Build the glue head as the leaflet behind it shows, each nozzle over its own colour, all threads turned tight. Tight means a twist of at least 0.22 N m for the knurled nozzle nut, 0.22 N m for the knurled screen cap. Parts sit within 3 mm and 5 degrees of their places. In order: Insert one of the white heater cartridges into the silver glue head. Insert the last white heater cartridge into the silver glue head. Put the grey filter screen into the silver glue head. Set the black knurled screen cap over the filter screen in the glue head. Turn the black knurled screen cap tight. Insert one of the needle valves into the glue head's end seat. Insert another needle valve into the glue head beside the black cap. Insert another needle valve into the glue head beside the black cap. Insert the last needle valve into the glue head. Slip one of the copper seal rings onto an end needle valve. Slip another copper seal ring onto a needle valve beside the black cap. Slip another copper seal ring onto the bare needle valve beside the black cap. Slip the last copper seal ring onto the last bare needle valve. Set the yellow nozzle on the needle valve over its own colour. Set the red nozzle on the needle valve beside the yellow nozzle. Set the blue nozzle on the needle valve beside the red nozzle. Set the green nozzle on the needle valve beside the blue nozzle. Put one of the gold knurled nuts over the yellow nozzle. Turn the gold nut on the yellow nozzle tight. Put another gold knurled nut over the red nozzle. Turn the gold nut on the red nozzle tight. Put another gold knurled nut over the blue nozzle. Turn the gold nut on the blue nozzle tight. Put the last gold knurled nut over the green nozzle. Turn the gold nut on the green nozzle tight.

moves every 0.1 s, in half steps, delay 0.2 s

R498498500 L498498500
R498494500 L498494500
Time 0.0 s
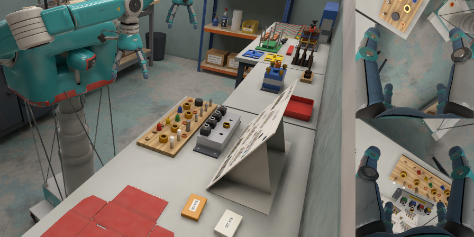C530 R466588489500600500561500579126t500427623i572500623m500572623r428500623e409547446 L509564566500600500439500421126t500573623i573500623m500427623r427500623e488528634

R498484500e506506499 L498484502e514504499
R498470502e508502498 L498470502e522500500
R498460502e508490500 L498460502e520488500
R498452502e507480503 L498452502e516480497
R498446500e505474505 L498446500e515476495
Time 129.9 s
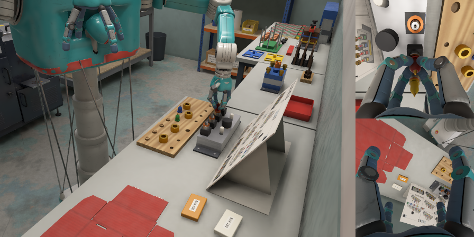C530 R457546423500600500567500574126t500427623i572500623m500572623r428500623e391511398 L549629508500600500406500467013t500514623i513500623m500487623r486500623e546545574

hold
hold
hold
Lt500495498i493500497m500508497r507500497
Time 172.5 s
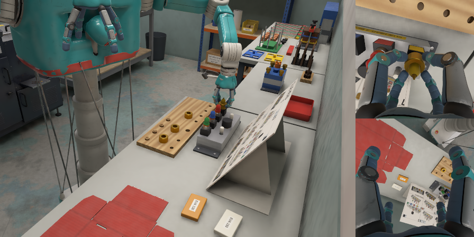C530 R457546423500600500567500574126t500427623i572500623m500572623r428500623e391512399 L556632521500600500448500586037t500525623i525500623m500475623r475500622e545547586

L500498502500398500500t500501500
L500496502500386500500
L498496500500384500500
L498496500500386500500
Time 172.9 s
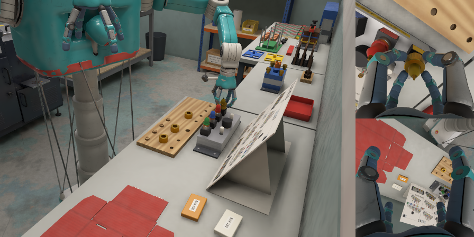C530 R457546423500600500567500574126t500427623i572500623m500572623r428500623e391512399 L556632521500600500411500546039t500526623i526500623m500474624r474500623e545548586

L498498502500386500500
L500498502500386500500e500500500
L498498500498384500500
L500496500498384500500
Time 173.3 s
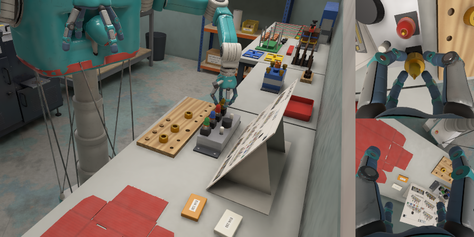C530 R457546423500600500567500574126t500427623i572500623m500572623r428500623e391512399 L556632521500600500407500464039t500526623i526500623m500474624r474500623e545549587

L498496502500386502500
L498498502500386502500
L498498502500386500500
L500498502500386500500
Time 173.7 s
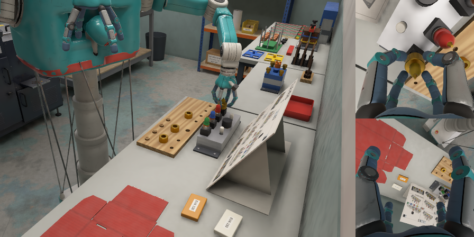C530 R457546423500600500567500574126t500427623i572500623m500572623r428500623e391512399 L556632521500600500455500411039t500526623i526500623m500474624r474500623e545550587

L500496500500384500500
L498498502500384500500
L498498502500386500500
L498498500500386500500e500502498
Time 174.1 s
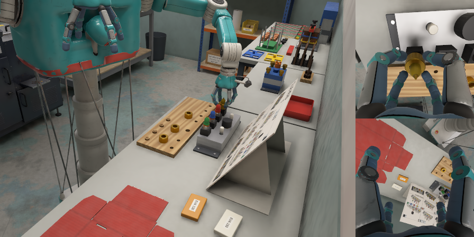C530 R457546423500600500567500574126t500427623i572500623m500572623r428500623e391512399 L556632521500600500538500407039t500526623i526500623m500474624r474500623e544552588

L498496500500384502500
L500496500500386502500
L498498502500386500500
L498498500500384500500
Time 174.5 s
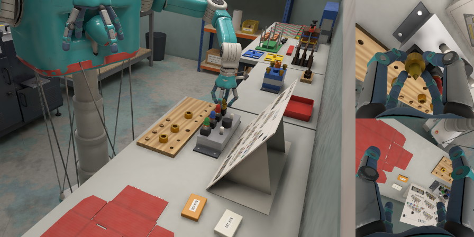C530 R457546423500600500567500574126t500427623i572500623m500572623r428500623e391512399 L556632521500600500597500477039t500526623i526500623m500474624r474500623e544553588

L498498500500386500500
L500498500500386500500
L500496500500386500500t500495500i495500500m500506500r505500500
L500496502500384500500
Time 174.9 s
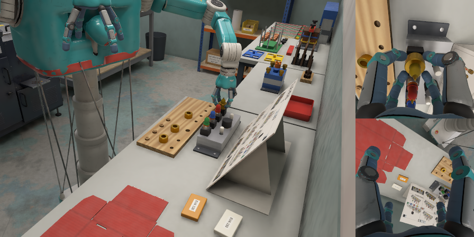C530 R457546423500600500567500574126t500427623i572500623m500572623r428500623e391512399 L556632521500600500582500558039t500526623i526500623m500474624r474500623e543556589

L498498502500410500500t500495500i495500500m500506500r506500500
L498498500498456500500t500495500i495500500r506500500
Lt500499499i498500499m500504498r502500499
Lt500492497i488500495m500513495r512500495
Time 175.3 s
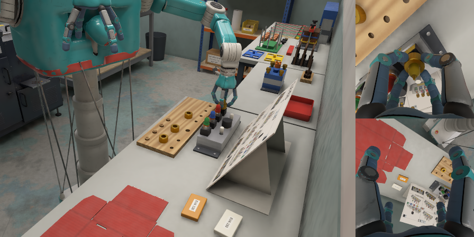C530 R457546423500600500567500574126t500427623i572500623m500572623r428500623e391512399 L556632521500600500524500597031t500522623i522500624m500478624r478500624e543558589

Lt500486493i479500489m500522489r521500489
L500498502500526500500t500482490i474500485m500527484r526500485
L498496502500570500500m500526485e504488496
L498496502500602500500t500483491i475500486
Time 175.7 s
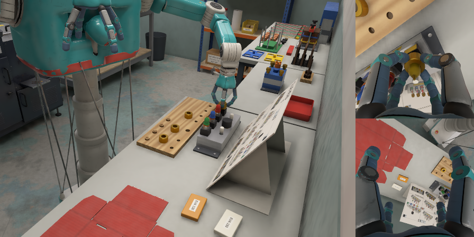C530 R457546423500600500567500574126t500427623i572500623m500572623r428500623e391512399 L556632521500600500523500597028t500521623i521500623m500479623r479500623e543558590

L498496502500612498500
L498496502500616498500
L498496502500616498500
L498496502500614498500
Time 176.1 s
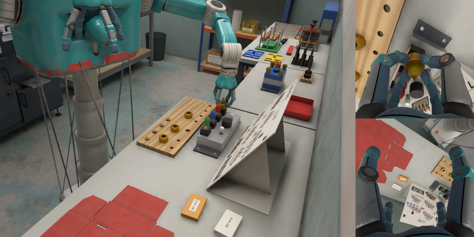C530 R457546423500600500567500574126t500427623i572500623m500572623r428500623e391512399 L556632521500600499583500555027t500520622i520500622m500480623r480500623e543555589

L498496502502614498500
L498496502502616500500
L498496502500616500500e504486496
L498496502500616498500
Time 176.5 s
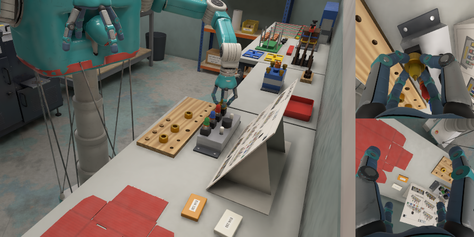C530 R457546423500600500567500574126t500427623i572500623m500572623r428500623e391512399 L556632521500600500597500474027t500520622i520500622m500480623r480500623e544554588

L498496502500616498500
L500496502500614500500
L500496502500614500500
L500496502500616498500
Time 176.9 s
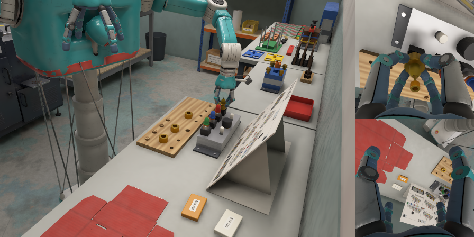C530 R457546423500600500567500574126t500427623i572500623m500572623r428500623e391512399 L556632521500600500544500410027t500520622i520500622m500480623r480500623e544552587

L500496502500616498500
L500496502500616500500
L500496502500614500500
L500496500498614500500e502486498
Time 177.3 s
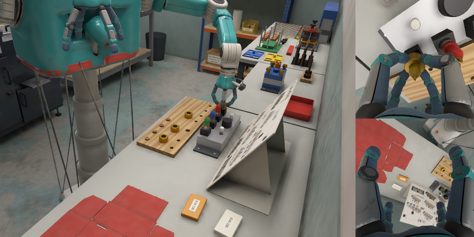C530 R457546423500600500567500574126t500427623i572500623m500572623r428500623e391512399 L556632521500600500472500404027t500520622i520500622m500480623r480500623e544551587

L500496500498616498500
L500496500500600498500
L500496500500572500500
L500496500500552500500
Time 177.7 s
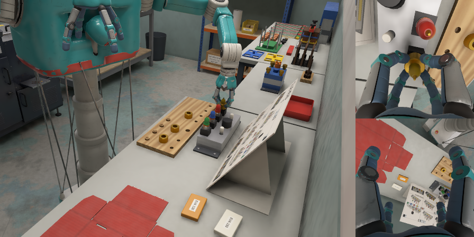C530 R457546423500600500567500574126t500427623i572500623m500572623r428500623e391512399 L556632521500600500406500466027t500520622i520500622m500480623r480500623e545549586

L500496500500546500500
L500496500500546500500
L500496500500546500500
L500496500498546498500
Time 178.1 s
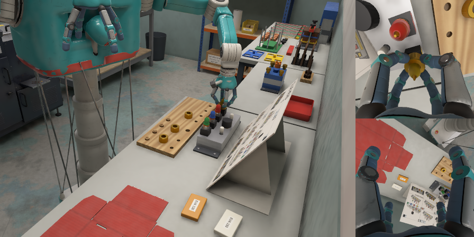C530 R457546423500600500567500574126t500427623i572500623m500572623r428500623e391512399 L556632521500600500400500501027t500520622i520500622m500480623r480500623e545548586

L500496500498544498500
L500496500500544500500
L500496500500546500500
L500496500500546500500
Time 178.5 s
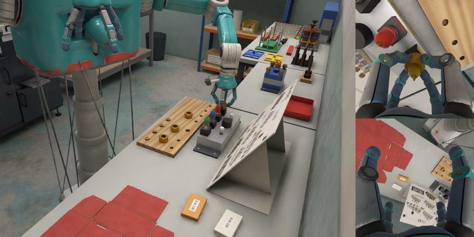C530 R457546423500600500567500574126t500427623i572500623m500572623r428500623e391512399 L556632521500600500407500538027t500520622i520500622m500480623r480500623e545548586

L500496500500546500500
L498496500500540500500
L498496500500528500500
L500498500500496500500
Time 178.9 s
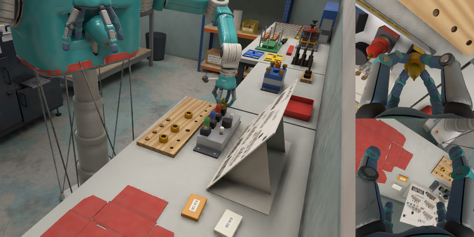C530 R457546423500600500567500574126t500427623i572500623m500572623r428500623e391512399 L556632521500600500424500566027t500520622i521500622m500480623r480500622e545548586

hold
hold
hold
hold
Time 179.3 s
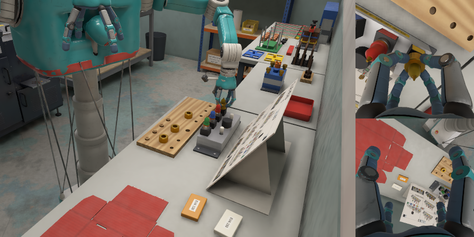C530 R457546423500600500567500574126t500427623i572500623m500572623r428500623e391512399 L556632521500600500425500566027t500520622i521500622m500480623r480500622e545548586

Lt500486493i480501490m500521489r520501490
Lt500495498i492500497m500508497r508500497
L498496500t500501500i501500500m500499500r499500500
L498494500t500502500i502500500m500498500r498500500
L498478502t500503500i503500500m500497500r497500500
L498460502t500499500i499500500m500501500r501500500
L496442502500492500500t500503500i503500500m500495500r496500500
L490436503500480500500t500505500i505500500m500494500r494500500
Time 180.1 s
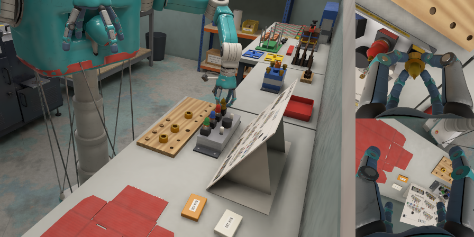C530 R457546423500600500567500574126t500427623i572500623m500572623r428500623e391512399 L556631521500600500425500566032t500523623i523500623m500477623r477500623e545547586

L474452503500466500500
L452478507500454500500i504500500m500496500
L430504508500442500500t500502500r498500500
L414524511500434500500
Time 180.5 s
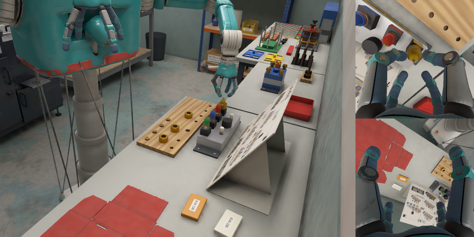C530 R457546423500600500567500574126t500427623i572500623m500572623r428500623e391512399 L553619522500600500414500551042t500528623i527500623m500472623r472500623e545541590

L410542511500432502500
L414550509500432502500
L422558508500438500500
L432560510500446500500
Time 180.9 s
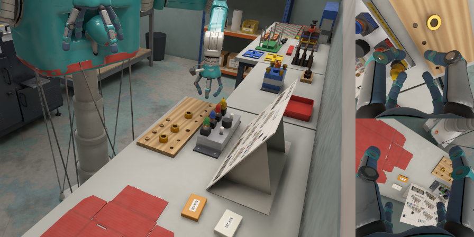C530 R457546423500600500567500574126t500427623i572500623m500572623r428500623e391512399 L535626523500600500400500507045t500529623i529500623m500471623r471500623e544547590

L452552507500458500500
L472540504500472500500
L488522503498486500500
hold
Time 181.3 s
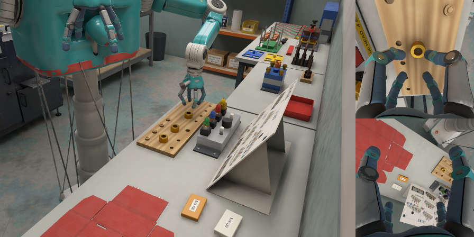C530 R457546423500600500567500574126t500427623i572500623m500572623r428500623e391512399 L523638525500600500404500471045t500529623i529500623m500471623r471500623e543557588

L500496500500500500500
hold
hold
L500514500
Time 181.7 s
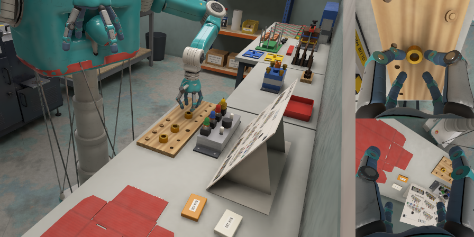C530 R457546423500600500567500574126t500427623i572500623m500572623r428500623e391512399 L522640525500600500405500468045t500529623i529500623m500471623r471500623e543558588

L500530500t500497500i496500500m500505500r504500500
L498536502t500496500e497516490
L498532502t500496500i496500500m500505500r504500500
L498516500t500496500i496500500m500506500r505500500
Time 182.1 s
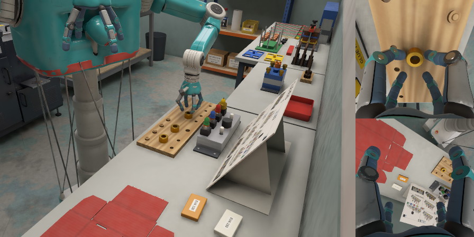C530 R457546423500600500567500574126t500427623i572500623m500572623r428500623e391512399 L522644525500600500405500468042t500528623i527500623m500473623r473500623e542560587

Lt500496500i496500500m500505500
L500498502t500496500i496500500m500506500r505500500
Lt500496500i496500500m500506499r505500500
Lt500499500i499500500m500502499r501500500
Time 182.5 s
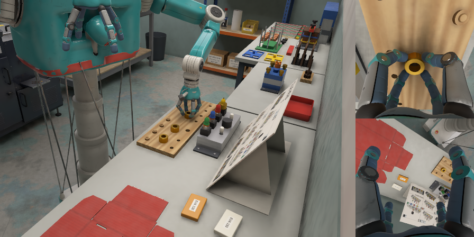C530 R457546423500600500567500574126t500427623i572500623m500572623r428500623e391512399 L522648525500600500405500468033t500523623i523500623m500478624r477500623e542562586

Lt500495498i492500497m500509496r508500497
L500496500500492500500t500490495i485500493m500517492r515500493
L500490500500456500500t500486493i480500490m500521489r520500490
L502480498500418500500m500520490
L506470496500400500500i482500491
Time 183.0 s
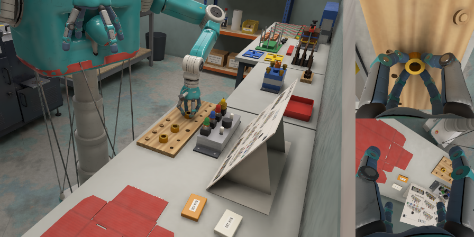C530 R457546423500600500567500574126t500427623i572500623m500572623r428500623e391512399 L522647525500600500407500462028t500522623i521500623m500480623r479500623e542562587

L512462493500396500500
L519456489500394500500
L525450485500394500500
L529448482500394500500
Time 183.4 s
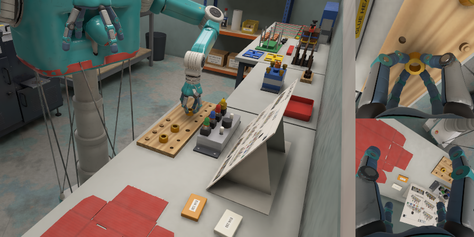C530 R457546423500600500567500574126t500427623i572500623m500572623r428500623e391512399 L524642524500600500448500415028t500521622i520500622m500480623r480500623e541563589

L531450480500396500500
L533452480500396500500
L535452478500396500500e505490488
L537452478500394500500e505490486
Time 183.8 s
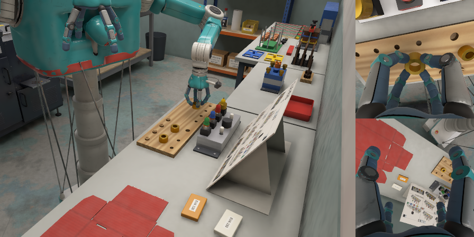C530 R457546423500600500567500574126t500427623i572500623m500572623r428500623e391512399 L531631519500600500532500405028t500521622i520500622m500480623r479500623e542562589

L537454476500394500500e505492484
L539458476500394500500
L539460476500396500500
L537468478500396500500
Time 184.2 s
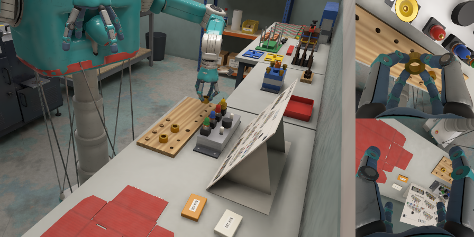C530 R457546423500600500567500574126t500427623i572500623m500572623r428500623e391512399 L539622514500600500590500456028t500521622i520500622m500480623r480500623e543560585

L533476478500396500500
L529488482500394498500
L521498487500394498500
L512508493498396500500
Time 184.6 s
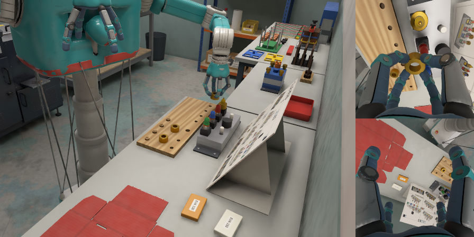C530 R457546423500600500567500574126t500427623i572500623m500572623r428500623e391512399 L547616509500600500595500531028t500521622i520500622m500480623r479500623e543561581

L506512496498402500500
L502508500500438500500
L500502500500478500500
L498498500
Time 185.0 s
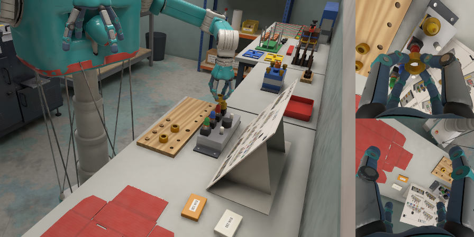C530 R457546423500600500567500574126t500427623i572500623m500572623r428500623e391512399 L550618508500600500555500583028t500521622i520500622m500480623r479500623e542564580

L498496502500500500500
L498496502
L498502502
L496508500
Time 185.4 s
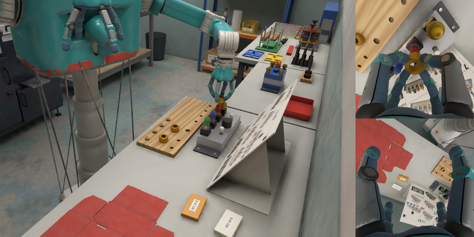C530 R457546423500600500567500574126t500427623i572500623m500572623r428500623e391512399 L550619508500600500547500588028t500521622i520500622m500480623r480500623e542565579

L496514500
L498518500
L498524502
L498528502
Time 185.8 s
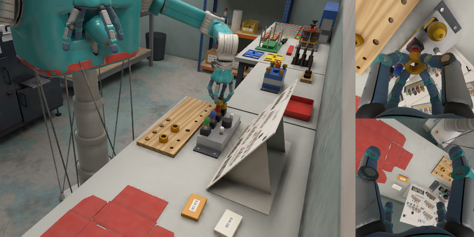C530 R457546423500600500567500574126t500427623i572500623m500572623r428500623e391512399 L549622508500600500547500588028t500521622i520500622m500480623r479500623e541566579

L500528502
L500526500
L498520500
L498514502
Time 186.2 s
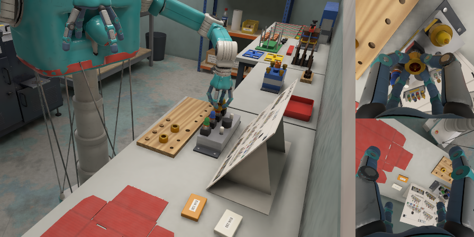C530 R457546423500600500567500574126t500427623i572500623m500572623r428500623e391512399 L549629508500600500547500588028t500521622i520500622m500480623r480500623e540569579

L498506502
hold
hold
L498498502500550500500t500486493i481500490m500521488r521500488
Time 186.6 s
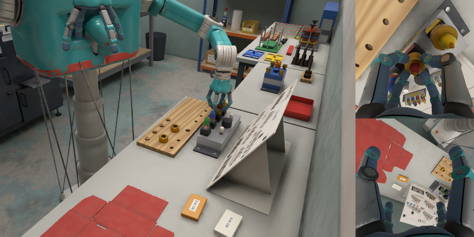C530 R457546423500600500567500574126t500427623i572500623m500572623r428500623e391512399 L549631508500600500547500588028t500521622i520500622m500480623r479500623e540570579

L498498502500598500500i480500490m500522488r522500488
L498498502500620500500
L498498502500622500500
L498498504500622500500
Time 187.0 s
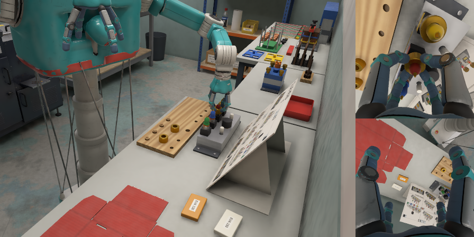C530 R457546423500600500567500574126t500427623i572500623m500572623r428500623e391512399 L549631508500600500581500558027t500521622i520500622m500480623r480500622e541568579

L498496504500622500500
L498498504500622498500
L498498502498622498500
L498498502500620500500
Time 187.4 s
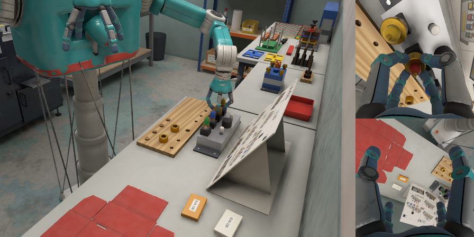C530 R457546423500600500567500574126t500427623i572500623m500572623r428500623e391512399 L549631508500600500596501473027t500521622i520500622m500480623r480500622e542564579

L500498502500620500500
L500498502500622498500
L500498502500622498500
L500498500500622500500
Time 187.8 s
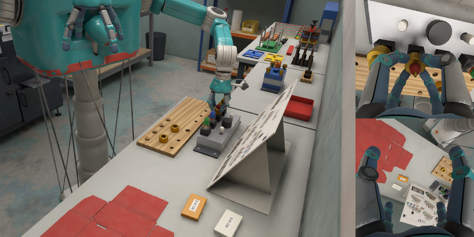C530 R457546423500600500567500574126t500427623i572500623m500572623r428500623e391512399 L549631508500600500539500408027t500521622i520500622m500481623r480500622e543561578

L500498500500622500500
L500498500498622500500
L500498500498622500500
L498498500500622498500
